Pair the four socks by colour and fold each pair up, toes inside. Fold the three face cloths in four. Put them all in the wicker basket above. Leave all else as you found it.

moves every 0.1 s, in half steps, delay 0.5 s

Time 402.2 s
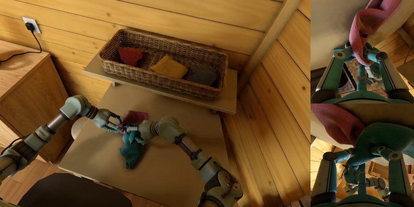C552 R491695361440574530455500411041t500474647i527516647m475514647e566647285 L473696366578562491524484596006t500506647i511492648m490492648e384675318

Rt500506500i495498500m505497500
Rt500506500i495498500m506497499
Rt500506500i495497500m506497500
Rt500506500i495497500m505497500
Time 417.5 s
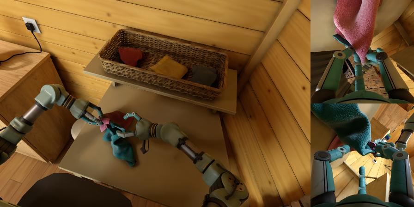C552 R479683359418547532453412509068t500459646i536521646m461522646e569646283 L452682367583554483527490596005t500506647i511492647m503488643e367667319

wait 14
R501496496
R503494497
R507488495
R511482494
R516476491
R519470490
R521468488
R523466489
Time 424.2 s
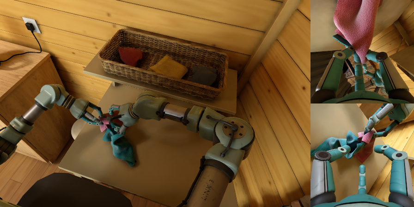C552 R473667359449582526509476597065t500460646i535520646m465520646e558599304 L452682367583554483527490596005t500506647i511492647m503488643e367667319

R503522507490510510500t500510498i488493497m512493497
R503540513483516515500t500503500i497499500m502498500
R504554517478522518500t500509498i489494497m511494497
R502560519476520517500t500499501i503502501m497502501
R501558516481518514500t500498501
R496548511488512510500m495503502
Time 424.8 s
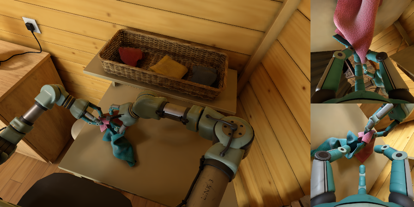C552 R473667359449582525510477597064t500460646i535520646m465520646e558599304 L452682367583554483527490596005t500506647i511492647m503488643e367667319

R490540508495506505500i502501501
R482532506
R478528506
R479522504
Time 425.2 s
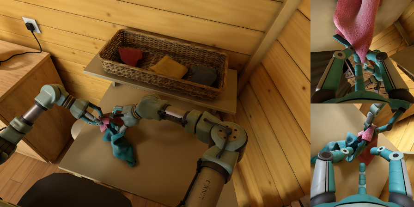C552 R474675362444580521522489597046t500468645i526515645m474515645e558607305 L452682367583554483527490596005t500506647i511492647m503488643e367667319

R484516501
R490508500
hold
hold
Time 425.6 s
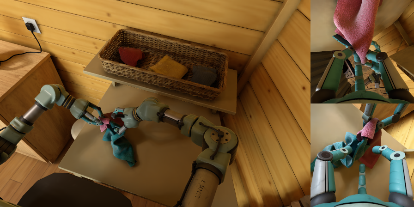C552 R472682364442579519527496596056t500464646i531518646m469518647e555615306 L452682367583554483527490596005t500506647i511492647m503488643e367667319

hold
Rt500504500i497498500m504498500
Ri496497500
Rt500504500i496497500m504497500
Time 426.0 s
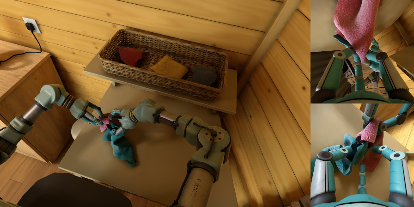C552 R469686365442579519527496596056t500464646i531518647m469518647e552617307 L452682367583554483527490596005t500506647i511492647m503488643e367667319

Rt500504500i496498500m504497500
Rt500504500i496498500m504497500
Rt500504500i496498500m504498500
Rt500504500i496498500m504498500
Rt500504500i496498500m504498500
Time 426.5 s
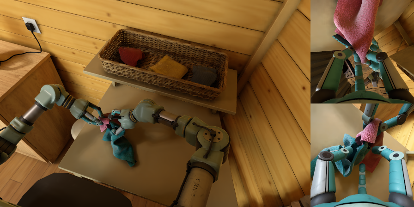C552 R469686365442579519527496596051t500467646i529517647m471517647e552617308 L452682367583554483527490596005t500506647i511492647m503488643e367667319

Rt500504500i496498500m504498500
Rt500504500i496497500m504498500
Rt500504500i496497500m504498500
Rt500504500i496497500m504498500
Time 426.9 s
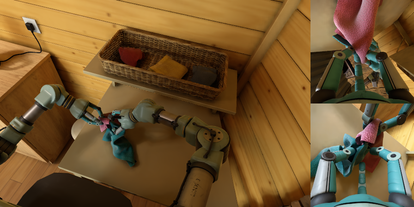C552 R469686365442579519527496596040t500472646i524514647m476514647e552617308 L452682367583554483527490596005t500506647i511492647m503488643e367667319

Rt500504500i496498500m504497500
Rt500504500i496498500m504497500
Rt500504500i495498500m505497500
Rt500504500i495498500m505498500
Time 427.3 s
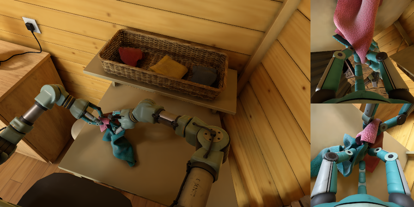C552 R469686365442579519527496596030t500477646i520512647m480511647e552617308 L452682367583554483527490596005t500506647i511492647m503488643e367667319

Rt500504500i495497500m505498500
Rt500504501i495497500m505497500
Rt500504501i495497500m505497500
Rt500505500i495497500m505497500
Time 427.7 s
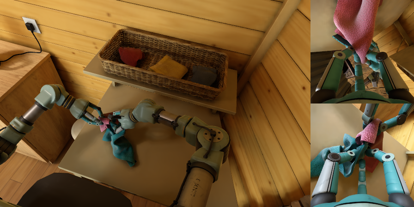C552 R469686365442579519527496596020t500482646i515509647m485509647e552617308 L452682367583554483527490596005t500506647i511492647m503488643e367667319

Rt500506499i494497499m505497499
Rt500507499i494496499m506496499
Rt500503499i493495499m506495499
Rt500504498i496497498m505496498
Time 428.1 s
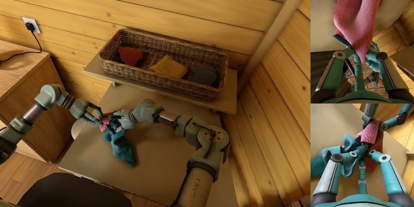C552 R469686365442579519527496596008t500487647i510506647m490506647e552617308 L452682367583554483527490596005t500506647i511492647m503488643e367667319

Rt500519490i479487485m520487486
Rt500532480i466480468m533480469
Rt500539470i458475452m540475453
hold
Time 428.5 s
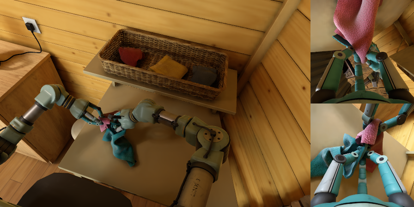C552 R469686365442579519527496596003t500489648i507505649m493505648e552617308 L452682367583554483527490596005t500506647i511492647m503488643e367667319

Rt500537471
hold
hold
hold
hold
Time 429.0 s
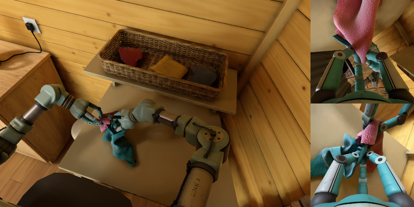C552 R469686365442579519527496596000t500491648i506504648m497505648e552617308 L452682367583554483527490596005t500506647i511492647m503488643e367667319

R503496497
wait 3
R501498496
hold
hold
R501492496
R499482494
R497470493
R496460491
R494456490
R492452490
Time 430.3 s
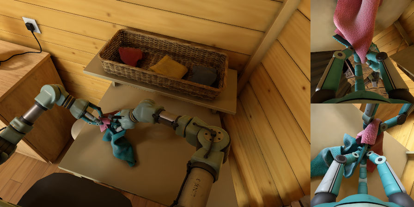C552 R469686365442579519527496596000t500491648i506504648m497505648e552617308 L452682367583554483527490596005t500506647i511492647m503488643e367667319

R490456492
R488456491
R484458490
R481460492
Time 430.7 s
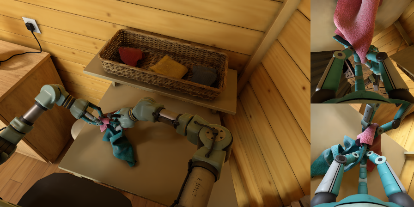C552 R468682364442579520527496596000t500491648i506504648m497505648e553615308 L452682367583554483527490596005t500506647i511492647m503488643e367667319

R481466492
R485474493
R491482494
hold
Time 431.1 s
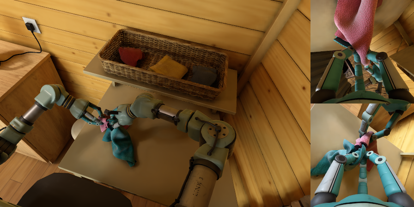C552 R467675363442579520527496596000t500491648i506504648m497505648e553609308 L452682367583554483527490596005t500506647i511492647m503488643e367667319

hold
hold
hold
hold
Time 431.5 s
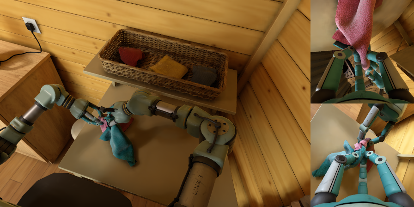C552 R464670363442579520527496596000t500491648i506504648m497505648e551605309 L452682367583554483527490596005t500506647i511493647m503488643e367667319

hold
hold
hold
R500496498500498500500
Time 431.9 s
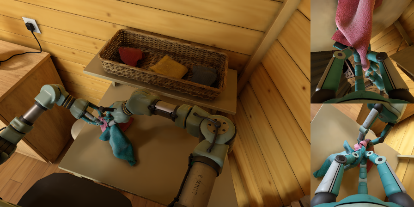C552 R463670363442579519527496596000t500491648i506504648m497505648e551605309 L452682367583554483527490596005t500506647i511493647m503488643e367667319

R500496498502496500500
R501496496504494499500
R503496497509490498500e498500502
R503494497511486496500
R503494497513482497500
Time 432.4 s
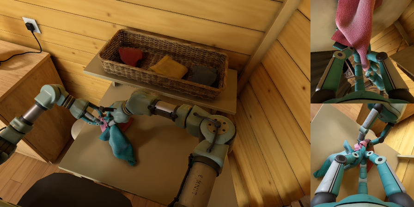C552 R463670363442579519527496596000t500491648i506504648m497505648e551605309 L452682367583554483527490596005t500506647i511493647m503488643e367667319

R501494496515478495500
R503496497517476496500
R503496497520474494500
R503496497522472492500i459475453
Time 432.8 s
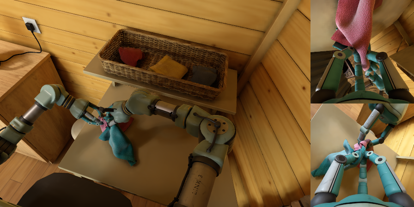C552 R463670363442579519523493597000t500491648i506504648m497505648e551605309 L452682367583554483527490596005t500506647i511493647m503488643e367667319

R503494497524468493500
R503494497524466493500
R503494495526464491500
R503494495526464491500
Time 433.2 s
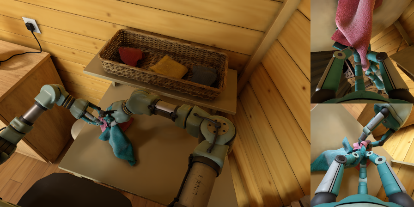C552 R463669363442579519510484598000t500491648i506504648m496505648e551605309 L452682367583554483527490596005t500506647i511493647m503488643e367666319

R503494495526464491500
R503494497526464491500
R501494496526464491500
R503494497526462491500
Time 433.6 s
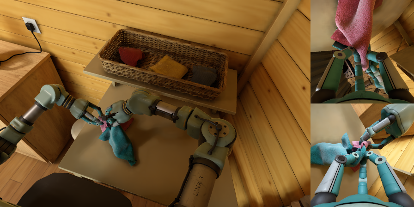C552 R464669363442579519492471595000t500491648i506504648m496505648e552608308 L452682367583554483527490596005t500506647i511493647m503488643e367666319

R503494497526462491500
R503494497526464491500
R503496495526466491500
R503496495524466493500m539475455
